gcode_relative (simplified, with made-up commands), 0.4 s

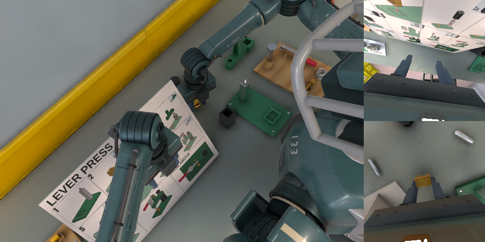R 459 -9 36, 4 3 -100, -27 -96 -4, 34. L 319 252 212, 0 0 -100, 0 -100 0, 61. Base. Camera 73 342 852, 41 -29 -87, -74 -66 -13

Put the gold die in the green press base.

T1 G91 G1 X-9.0 Y1.4 Z5.8 A6.1 B14.3 C-2.6 S0.1
